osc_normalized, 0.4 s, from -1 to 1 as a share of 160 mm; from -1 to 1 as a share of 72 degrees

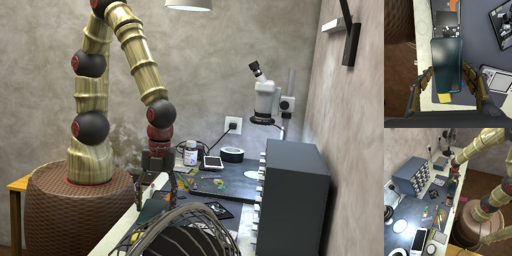R 359 -195 48, -1 0 -100, 98 20 -1, 80. Camera 698 -1162 519, -24 95 -22, 96 26 8

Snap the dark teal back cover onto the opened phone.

[-0.099, 0.518, -0.027, 0.000, 0.000, 0.000, -0.12]
